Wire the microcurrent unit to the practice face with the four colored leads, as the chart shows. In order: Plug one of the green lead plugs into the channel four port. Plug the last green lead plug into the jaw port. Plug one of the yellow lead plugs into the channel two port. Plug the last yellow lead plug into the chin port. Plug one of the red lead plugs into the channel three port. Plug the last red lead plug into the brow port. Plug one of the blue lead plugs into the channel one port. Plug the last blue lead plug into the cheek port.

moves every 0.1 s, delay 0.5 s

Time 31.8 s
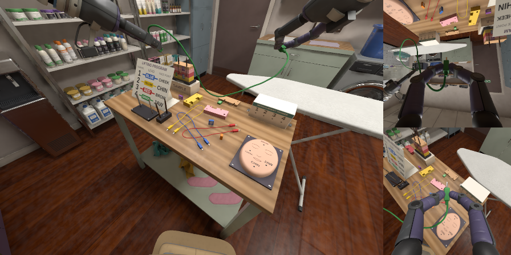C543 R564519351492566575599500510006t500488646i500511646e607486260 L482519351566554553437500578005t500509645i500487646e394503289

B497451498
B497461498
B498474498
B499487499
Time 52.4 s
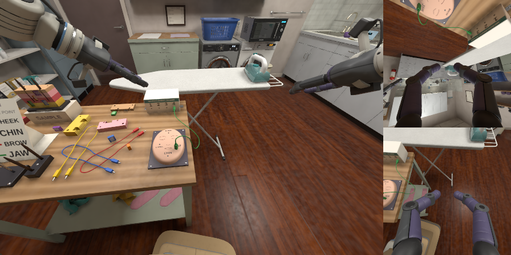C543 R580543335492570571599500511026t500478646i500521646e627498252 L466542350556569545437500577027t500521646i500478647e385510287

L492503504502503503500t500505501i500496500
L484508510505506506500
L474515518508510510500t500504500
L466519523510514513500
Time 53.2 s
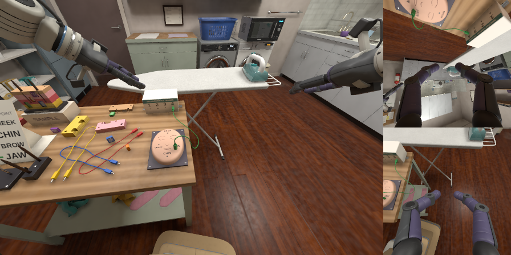C543 R580543335492570571599500511026t500478646i500521646e626498252 L462545353554571545442493581034t500526646i500475647e384511287

L461522527515519520500e505500506
L462521527515520521500e507498507
L461521527515520523500
L464520525514520524500
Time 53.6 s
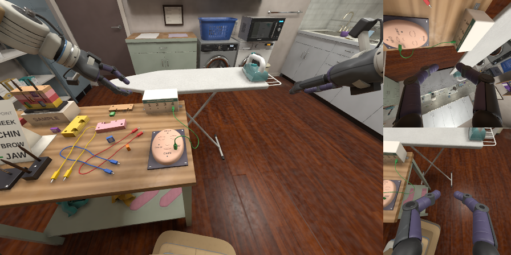C543 R580543335492570571599500511026t500478646i500521646e626498252 L444556366549575545471465589035t500526646i500475647e383516288

L466519524514520524500
L467518524513520525500
L469516522512519525500
L471516522511519526500e514507515
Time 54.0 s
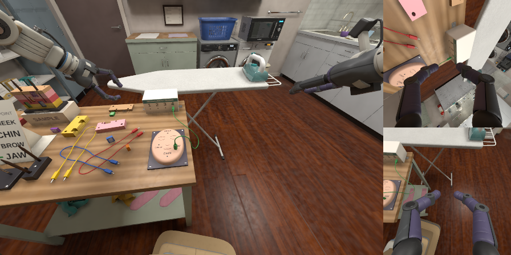C543 R580543335492570571599500511026t500478646i500521646e626498252 L429565376541578547505446584035t500526646i500475647e384516289

L473516520509519526500e515511517
L475517519508519527500e515513517
L477520517506520527500e516515517
L480525515505519526500e517516517
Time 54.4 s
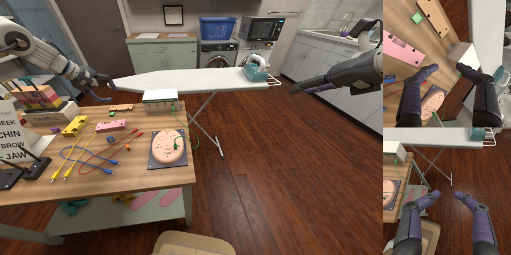C543 R580543335492570571599500511026t500478646i500521646e626498251 L412574388526581552552442563035t500526646i500474647e390516295

L484534513503518525500e517519516
L488541510501517524500e517524516
L493536507500514520500e515523514
L496526504500510514500e513519510
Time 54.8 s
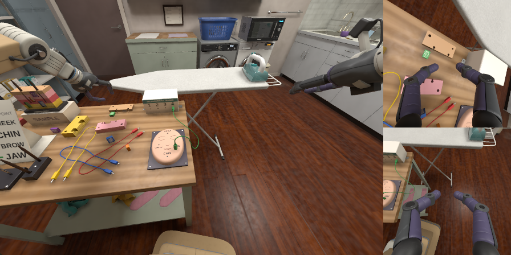C543 R580543335492570571599500511026t500478646i500521646e626498251 L401582396512582556582460541035t500526646i500474647e394520300

L499514501500506508500
hold
hold
hold
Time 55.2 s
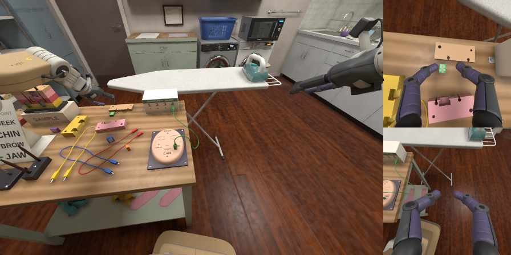C543 R580543335492570571599500511026t500478646i500521646e626498251 L394597401498583556598490517035t500526646i500474647e400527306

L501498498
hold
hold
hold
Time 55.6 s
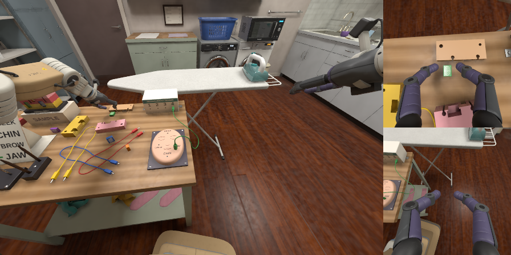C543 R580543335492570571599500511026t500478646i500521646e626498251 L393602402494583556600500510035t500526646i500474647e402532308

hold
L500498498
hold
L500498498
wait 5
L501506495
L501515493501501500500
L501518494
L500516496
L501511497
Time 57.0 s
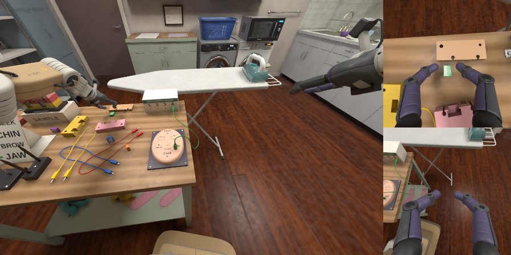C543 R580543335492570571599500511026t500478646i500521646e626498251 L393602402494583556600500510035t500526646i500474647e402532308

L501507498
L501503498
hold
Li500499500
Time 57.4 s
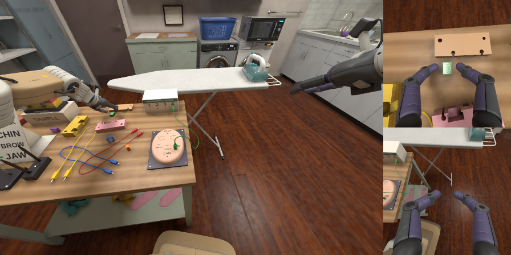C543 R580543335492570571599500511026t500478646i500521646e627498251 L393609401495582556600500509035t500526646i500474647e400534307

Lt500496500i500505500
hold
Lt500496500
Lt500496500i500506500
Lt500496500i500506500
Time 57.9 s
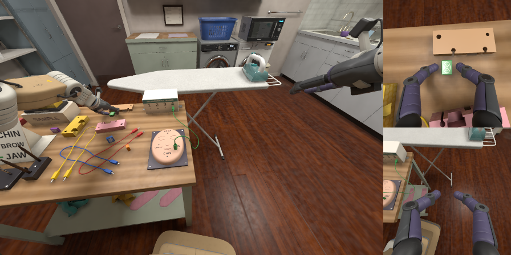C543 R580543335492570571599500511026t500478646i500521646e626498251 L393612401495582557600500509035t500526646i500474647e400536307

Lt500496500
Lt500496500i500506499
Lt500496500i500506499
Lt500496500
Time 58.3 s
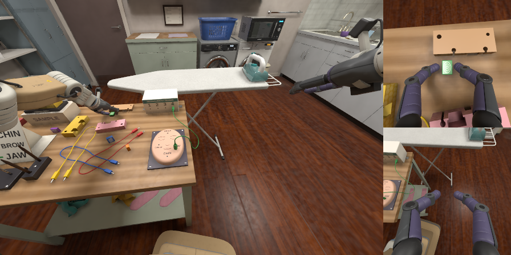C543 R580543335492570571599500511026t500478646i500521646e626498251 L393612401495582557600500509029t500522646i500477647e400536307

Lt500495498i500509497
Lt500485493i500525489
Lt500475486i500538478
Lt500473485i500540475
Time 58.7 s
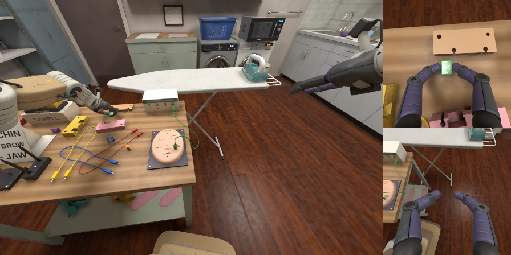C543 R580543335492570571599500511026t500478646i500521646e626498252 L393612401495582557600500509021t500518646i500481647e400536307

Lt500473485i500540475
Li500540476
hold
Lt500474486
L500497498
L500488498
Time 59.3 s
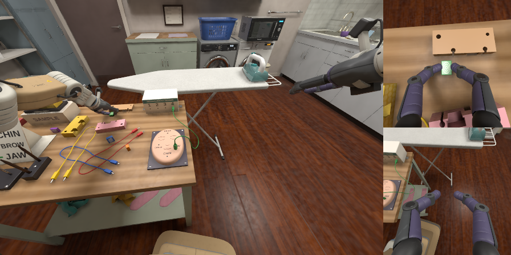C543 R580543335492570571599500511026t500478646i500521646e626498251 L393612401495582557600500509016t500515645i500483646e400537307

L501476497500500499500t500476488i500537479
L505465491499499499500t500482492i500530486
L511463482498496500500t500488495i500521491
L521474469498492500500t500487495i500522491
L528489458497489499500t500484493i500526488e484490487
L532496453497488499500t500481491i500530485e486496488
